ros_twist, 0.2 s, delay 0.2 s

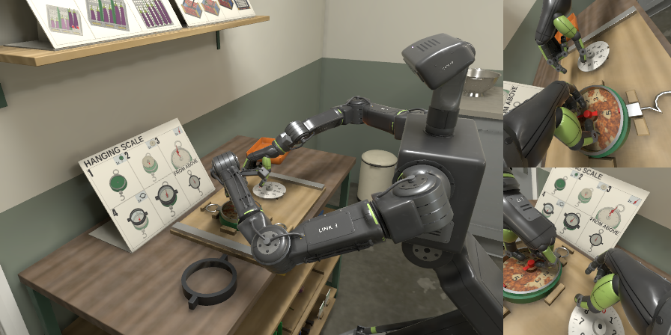R 551 -91 908, 10 36 -93, 97 16 17, 27, tips 15 17 124, 15 76 126, 7 43 74, -9 40 66, -22 39 60. L 540 38 877, -1 4 -100, -25 97 4, 13, tips 17 -27 106, 17 -67 107, 6 -44 74, -10 -40 66, -22 -40 59. Base. Camera 89 935 1521, 37 -81 -45, -91 -40 -2

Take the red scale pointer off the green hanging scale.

right_twist: {linear: {x: 0.000, y: 0.000, z: 0.000}, angular: {x: 0.00, y: 0.00, z: 0.00}}
right_gripper: {position: 0.027}
right_thumb: {thumb_x: 0.000, thumb_y: 0.000, thumb_z: 0.000}
right_index: {index_x: 0.000, index_y: 0.000, index_z: 0.000}
right_middle: {middle_x: 0.000, middle_y: 0.000, middle_z: 0.000}
right_ring: {ring_x: 0.000, ring_y: 0.000, ring_z: 0.000}
right_little: {little_x: 0.000, little_y: 0.000, little_z: 0.000}
left_twist: {linear: {x: 0.000, y: -0.001, z: -0.003}, angular: {x: 0.00, y: 0.00, z: 0.00}}
left_gripper: {position: 0.011}
left_thumb: {thumb_x: -0.004, thumb_y: -0.015, thumb_z: -0.003}
left_index: {index_x: -0.002, index_y: 0.016, index_z: -0.004}
left_middle: {middle_x: 0.000, middle_y: 0.000, middle_z: 0.000}
left_ring: {ring_x: 0.000, ring_y: 0.000, ring_z: 0.000}
left_little: {little_x: 0.000, little_y: 0.000, little_z: 0.000}
cmd_vel: {linear: {x: 0.000, y: 0.000}, angular: {z: 0.00}}
